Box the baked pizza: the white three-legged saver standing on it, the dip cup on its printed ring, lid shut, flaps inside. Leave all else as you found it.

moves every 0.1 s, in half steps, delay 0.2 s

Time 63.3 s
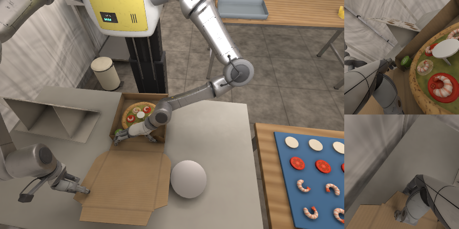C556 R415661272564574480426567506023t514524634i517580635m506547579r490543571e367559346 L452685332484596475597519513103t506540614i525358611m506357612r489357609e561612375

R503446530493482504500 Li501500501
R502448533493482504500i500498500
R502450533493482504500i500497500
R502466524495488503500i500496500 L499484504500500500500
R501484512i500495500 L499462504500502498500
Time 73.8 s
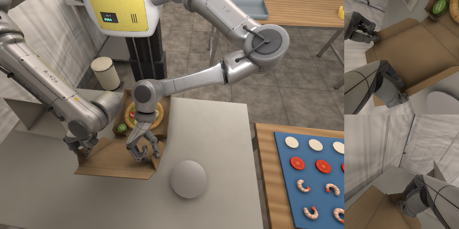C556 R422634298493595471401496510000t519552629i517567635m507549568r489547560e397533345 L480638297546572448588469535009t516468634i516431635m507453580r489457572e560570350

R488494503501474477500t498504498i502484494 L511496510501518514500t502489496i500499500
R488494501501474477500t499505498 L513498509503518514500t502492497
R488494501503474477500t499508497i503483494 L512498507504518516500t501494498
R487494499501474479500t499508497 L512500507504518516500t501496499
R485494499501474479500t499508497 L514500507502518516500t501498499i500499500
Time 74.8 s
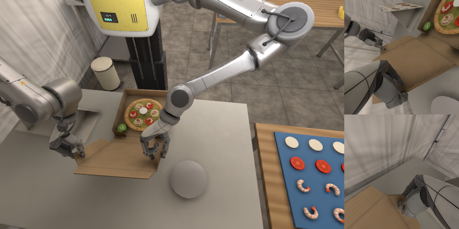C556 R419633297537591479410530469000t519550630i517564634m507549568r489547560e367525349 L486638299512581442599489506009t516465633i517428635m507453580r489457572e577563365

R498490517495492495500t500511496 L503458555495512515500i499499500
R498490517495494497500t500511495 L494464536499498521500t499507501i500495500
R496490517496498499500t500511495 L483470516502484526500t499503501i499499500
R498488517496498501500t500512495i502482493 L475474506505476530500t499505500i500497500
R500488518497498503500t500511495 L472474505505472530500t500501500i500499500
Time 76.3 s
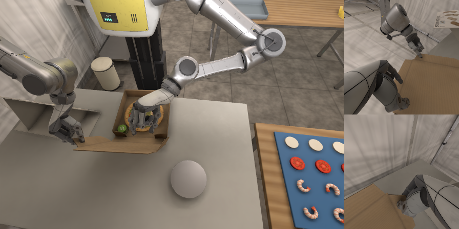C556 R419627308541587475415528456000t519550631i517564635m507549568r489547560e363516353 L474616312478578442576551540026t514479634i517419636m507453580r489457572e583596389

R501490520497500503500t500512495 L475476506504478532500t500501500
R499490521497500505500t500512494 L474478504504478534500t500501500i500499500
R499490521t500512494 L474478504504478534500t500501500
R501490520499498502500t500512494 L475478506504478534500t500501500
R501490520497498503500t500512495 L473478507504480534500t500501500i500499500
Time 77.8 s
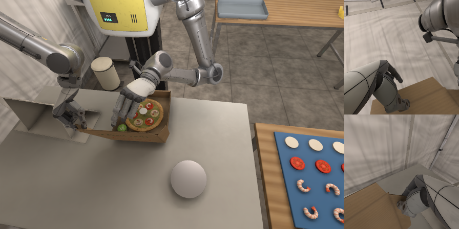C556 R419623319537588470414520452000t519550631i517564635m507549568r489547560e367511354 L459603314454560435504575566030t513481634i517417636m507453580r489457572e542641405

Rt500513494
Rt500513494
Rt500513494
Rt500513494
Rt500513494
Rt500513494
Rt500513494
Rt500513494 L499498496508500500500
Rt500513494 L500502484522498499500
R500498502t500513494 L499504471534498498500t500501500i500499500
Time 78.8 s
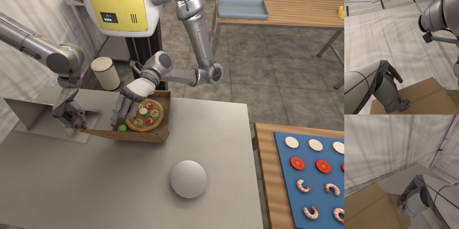C556 R419623319537588470414520452000t519550631i517564635m507549568r489547560e367511354 L459603314454560435504575566030t513481634i517417636m507453580r489457572e542641405

Rt500513494 L498504467538498497500
Rt500513494 L498508474536500497500t500499500i499500500
Rt500513494 L499518488530500497500t500499500
Rt500513494 L502524500t501497500i500503500
Rt500513494 L502526508498498499500t500496499i500505499m500500499r500500499e505506519
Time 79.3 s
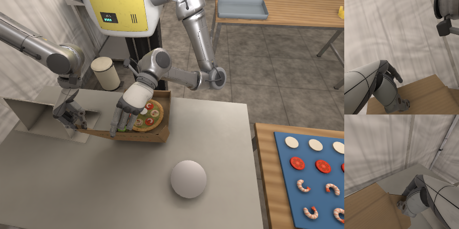C556 R420623318537588470414520452000t519550631i517564635m507549568r489547560e367512353 L458605307455576453504555584031t513482634i517416636m507453580r489457572e542635389

Rt500513494 L501522512484500500500t500499500i500502500m500501500r500500499e504520544
R499498504t500513494 L499516513471500501500t500499500i500502500m500501500e497530564
Rt500514494 L498512511462500503500t500495500i501506500m500500499r500500499e488536579
Rt500514494 L498510509457500502500t501487498i502514498m500500497r500500497
R499498502t500514494i503484494 L498510509459500502500t501487498i502515497m500500496r500500497
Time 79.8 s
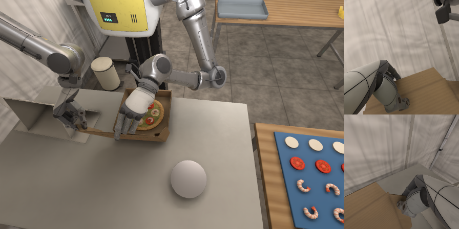C556 R420623319537588470414520452000t519550631i517563635m507549568r489547560e367512353 L459611308455574450504557582026t514479634i516419635m507454580r489457571e543637395

R499498502t500514494 L498512511460500503500t500491498i501513497m500500496r500500497
Rt500514494 L499514513458500504500t499507501i499499500m500500503r500500503
R499498504t500513494 L499512513457500502500t499509502i499498501r500500503
Rt500513493 L497512515457500502500t498510502r500500504
R499498504t500513493 L497512515459502502500t498511502m500499501
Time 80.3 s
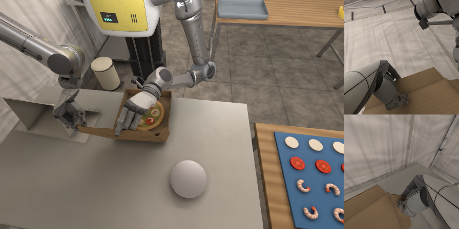C556 R420623319537588470414520452000t519550631i518564635m507549568r489547560e368512353 L459612309454551427502582557015t515469632i517423635m507454576r489457568e534647418

Rt500513493i502483493 L498518519461502501500t499502501i500505499
R499498504t500513494 L500520525466500502500t500495499i501511498m500500497r500499497e343492566
Rt500513494 L503522528472498503500t500490498i502516497m500500496r500500497e398486547
R500498502t500513494 L504524526t501484496i503523496r500500497e457490533
Rt500514494i503484494 L505528521t501485496i504525495m500500497r500500497e490494525
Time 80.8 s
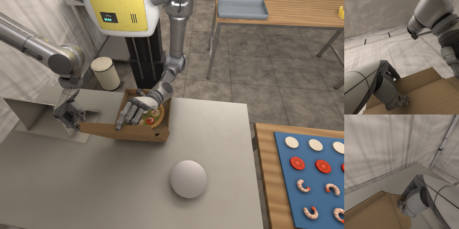C556 R419624319537588470414520452000t519550631i517564635m507549568r489547560e368512353 L458613312453525415502596527022t515472634i515415636m507453579r489456571e497651441

Rt500514494 L502532518t500489497m500500497r500500497e505498519
Rt500513494 L501524514t499496499i502516496m500500497r500500497
Rt500513494 Lt497518505i499496502m500500506r500500505
Rt500513494 L501504504i498494502
Rt500513494 Li498494502r500500505
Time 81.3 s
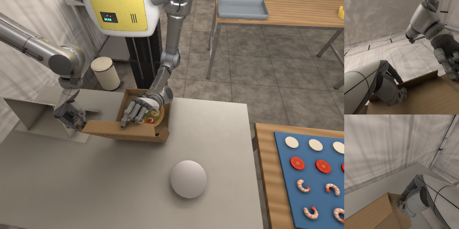C556 R419624319537588470414520452000t519550631i517564635m507549568r489547560e368513353 L459619317454518413501598520000t518455629i518430634m507453574r489456566e492649448

Rt500513494 Li499500500
Rt500513494 L500498502i500504499
Rt500513494 Li500506499
Rt500513494 L501502504i500507499
R500496502500500502500t500513494 L501508506i501508499
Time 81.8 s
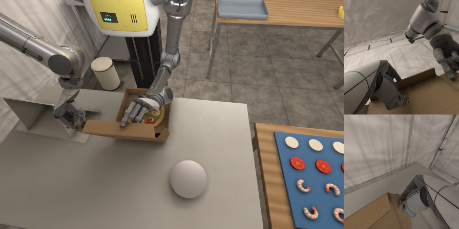C556 R419624319537588470414520452000t519550631i518564635m507549568r489547560e368512353 L459619317454519413501598521021t515473635i515419637m507453580r489456571e493649448

Rt500513494 L503506505500502500500i501509499e510502498
Rt500513494 Li501510498e511502495
Rt500514493i502482494 L500500502500500500500i501511498
Rt500515493 L500502502i501512498
R500498502t501514493 Li501512498
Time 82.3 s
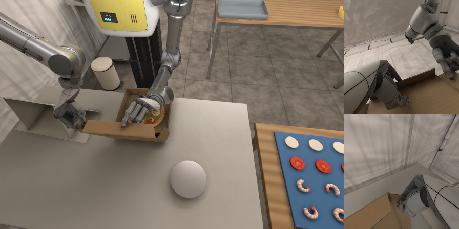C556 R419624319536588470414519452000t519550631i518564635m507549568r489547560e368512353 L459620317453519414501598520021t515474635i515420636m507453580r489456571e494650448

Rt500515493i503482493 Li502512498
Rt500515493
Rt500515493 Li502511498
Rt500515493 L501500504i501511497
Rt500515493 Li501511497
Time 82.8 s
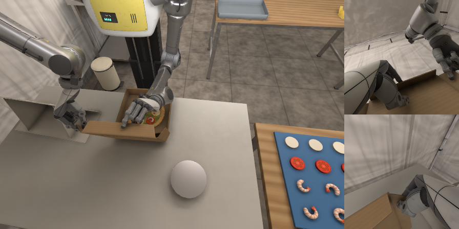C556 R419624319536588470414519452000t519550631i517564636m507549568r489547560e368512353 L459620317453519414501598521019t515474635i516424636m507453580r489456571e493649448

Rt500515493
Rt500515493 Li501510498
Rt500515493
Rt500515493 L502494500502500500500t500503500i501506499
Rt500515493 L501474487506502501500e541508472
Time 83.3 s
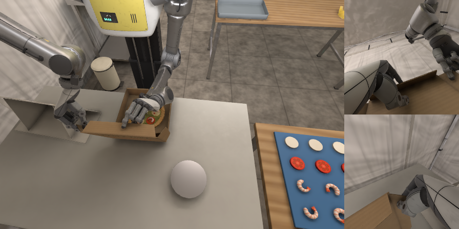C556 R420624319536588470414519452000t519550631i517564635m507549568r489547560e368512353 L459620317453519414501598521018t515474635i516426635m507453580r489456571e493649448

R501498504t500515493 L501458487512504499500t500502500e567512461
Rt500515493 L502450508516504498500i500503499e576508474
Rt500515493 L507450531518502498500t500499499
Rt500515493 L515458544522506499500
Rt500515493 L522474540526510498500t500499500i500498501
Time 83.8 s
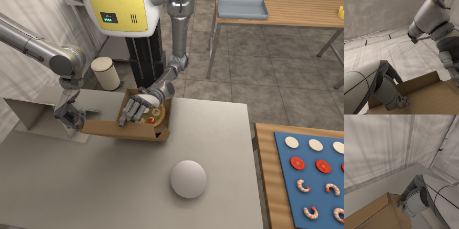C556 R420624319536588470414519452000t519550631i517564635m507549568r489547560e368513353 L459613316451527417502595530018t514476635i517430634m507453580r489456571e504651443

Rt500515493 L534492523531516499500i499495501
Rt500515493 L541504507533520498500i499494501
Rt500515493 L545510499534520498500
Rt500515493 L543510500533520498500t500501500
Rt500515493 L541508500533520498500
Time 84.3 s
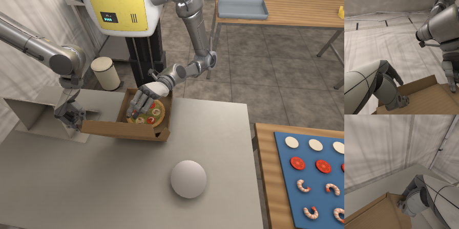C556 R420624319536588470414519452000t519550631i517564635m507549568r489547560e368513353 L467610323443547433509585553020t514475634i516425635m507453581r489456571e540645435

Rt500515493 L539508501533522498500i500499500
Rt500515493 L539510501534522498500
Rt500515493 L539512501534522498500
Rt500515493i503483494 L539510499533520498500
Rt500515493 L539510499533520498500i500499500
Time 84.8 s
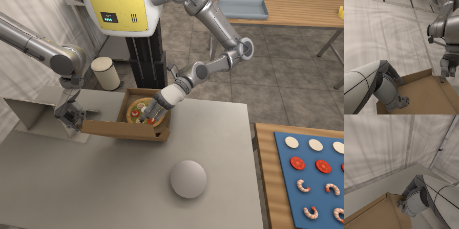C556 R420624319536588470414519452000t519550631i517564635m507549568r489547560e368513353 L477614323433564462521565573021t514476634i516423635m507453581r489456571e575621421

Rt500515492 L539512499534522498500
Rt500515492 L539512499534522496500
Rt500515492 L537512499532520496500
Rt500515493 L535510500531520499500t500501500
Rt500515493 L534510498529518499500
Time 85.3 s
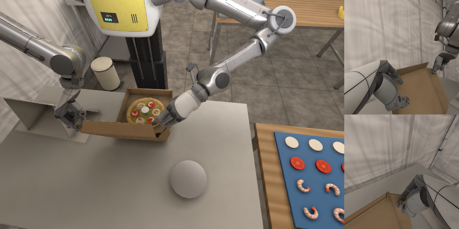C556 R420624319536588470414519452000t519551630i517564636m507549568r489547560e368513353 L487618324430571496537541583022t514476634i516422635m507453581r489456571e594585408

Rt500515493 L536508497526516498500e486378431
Rt500515493 L535510500528518497500e479416439
Rt500515493 L535514502532520496500e476444442
Rt500515493 L535516502534522498500i500499500
Rt500515493i503482493 L535520502534524498500
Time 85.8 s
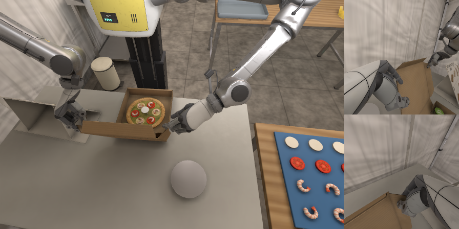C556 R420624319536588470414519452000t519551631i517564636m507549568r489547560e368512353 L497621324432569524550520584023t514477634i517422635m507453581r489456571e594552392

Rt500515493 L520520489534526496500
Rt500515493 L499522469534524496500
Rt500515492 L481522453534524498500
Rt500515492 L475524446534524498500
Rt500515492 L475524446534524498500
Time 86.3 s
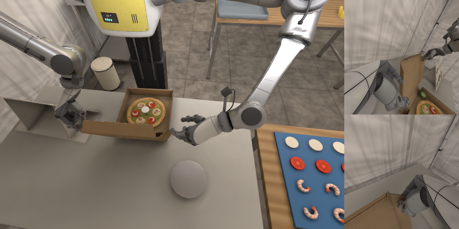C556 R420624319536588470414519452000t519551631i518564636m507549568r489547560e368512353 L503626321440557555565495576023t514477634i517421635m507453581r489456571e586548377

Rt500515493 L477524448532522496500
Rt500515493 L481516463524518496500
Rt500515493 L488506486
Rt500515493 L495500503502502500500
Rt500515493i502483494 L498498507500500500500
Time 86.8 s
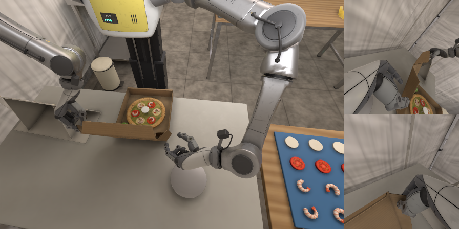C556 R420624319536588470414519452000t519551631i518564636m507549568r489547560e368512353 L499630308452540578577476559023t514477634i517421635m507453581r489456571e567558354

Rt500515493
Rt500515492
Rt500515492
R496498501t500515492i503482493
R496498501t500515493 L499498502
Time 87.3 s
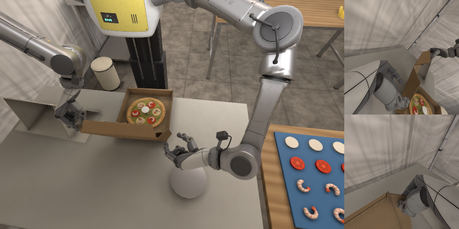C556 R420624319536588470414519452000t519551631i517564636m507549568r489547560e368512353 L499631309453540579577475559023t514477634i517421635m507453581r489456571e565559352

Rt500515493
Rt500515493
Rt500515493i503483494
Rt500515493
Rt500515493 L492498502i500501500
Rt500515492 L478498501502506501500t500496499i500503500m500500499
Rt500515492 L463498499505514503500t500492499i500506499m500500497r500500497
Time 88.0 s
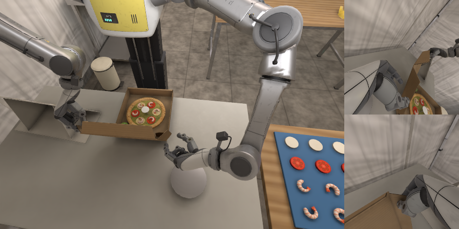C556 R420624319536588470414519452000t519550631i517564636m507549568r489547560e368512353 L499631309453540579577475559023t514477634i517421635m507453581r489456571e565559352

Rt500515492 L458500498504522507500t500500499i500501500m499500500r501500500
Rt500515493 L465500498502526510500t500503500i500499500m500500501r500500501
Rt500515493 L469500501501530512500
Rt500515493 L474498502501530512500t500500501i500501501
Rt500515492 L480496509500522510500t500497500i500503500r500500499
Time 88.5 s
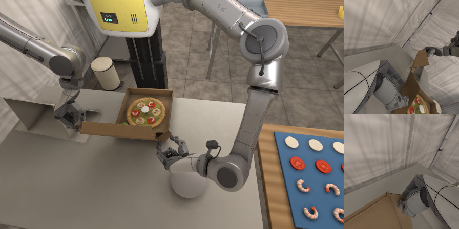C556 R420624319536588470414519452000t519551630i517564636m507549568r489547560e368513353 L492631308462536585585478547020t515474633i517423635m506453580r490457571e556564346

Rt500511495i502488496 L488494511501514506500t501491498i501509498m500500497r500500497
R499498504t500503499i501496499 Lt500498500i500502500m499500500r500500499
Rt500499500i500501500 Lt499502500i499498500m500500501r500500501
Li499496501m500500502
Rt500499500 L497498505
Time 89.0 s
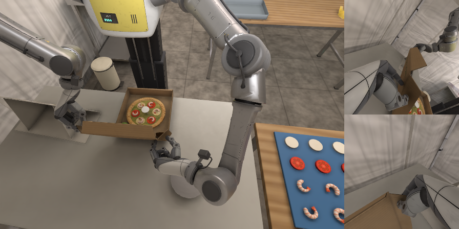C556 R420624319536588470414519452000t519550631i518564636m507549568r489547560e368512353 L489630309475533591593484532013t515470633i517427635m507453579r489456570e547569342

Ri500500499
Rt499497500i499503500
Rt498488501i499507499m500500502r500498504 Li500501500
Rt498485502i499507499m500498507r500497507
Rt498487503i500503500m500499505r500497508
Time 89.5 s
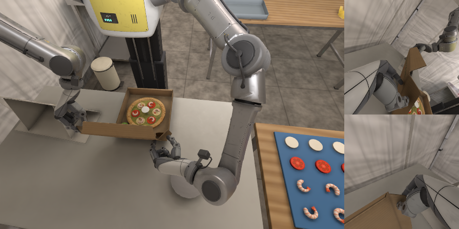C556 R420624319536588470414519452000t518548631i517567636m507549568r489547560e368513353 L489631309475533591593484532020t514475634i516423636m507453580r489456571e547569342

R495498505t499492502m500499507r500498507
R480494513507494496500t499496501i500498500m500501504
R466490521515488494500t500497500m500501504r500500503
R456488523519484493500m500500502
R459490526521484493500t500497500i500501500m500500502 Li500502499
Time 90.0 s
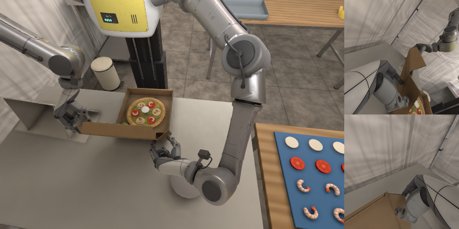C556 R419624319537589472415521452012t515532634i517572636m507547576r489543570e366512354 L489631309475533591593484532020t514475634i516423636m507453580r489456571e547569342

R474492529525482492500 L498494509496502501500
R489494529527480492500t500497500i500502500m500500502 L499492513494502501500
R497496530529478491500e455504519 L501492514494500499500
R497498532528478489500t500498500i500502500e455512517 L501494514494500499500
R498496533530478489500 L500492518492500500500
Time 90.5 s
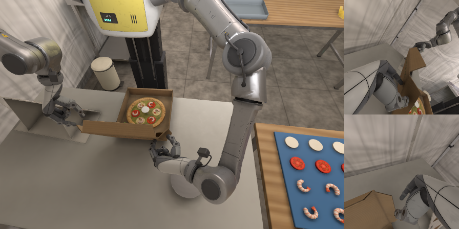C556 R411622327545589496424536445016t515528634i517573635m507548579r489544571e349509361 L489630310475534591594485532019t514475634i516425635m507453580r489456571e548568342

R495494532530478489500t500498500i500502500 L498490525490500500500
R498492533528476489500 L500486533484500502500i500500501
R500490535528476489500t500498500i500502500 L502484541480500503500
R503490538530478489500 L502482543480500503500
R503490536530478489500t500498500i500502500 L504484544480500501500
